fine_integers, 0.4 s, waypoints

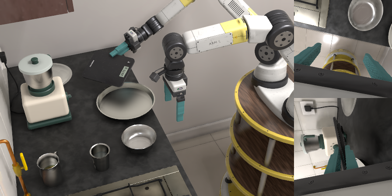R 764 -450 124, 91 28 -31, -24 -26 -94, 14. L 664 113 218, 0 0 -100, 0 -100 0, 110. Camera 1057 1129 1160, -21 -74 -63, -95 30 -3
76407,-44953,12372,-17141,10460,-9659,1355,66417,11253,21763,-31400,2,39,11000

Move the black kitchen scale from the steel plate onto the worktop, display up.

76167,-54077,11246,-14745,14934,-12502,27,66422,11260,21758,-31411,1,16,11000
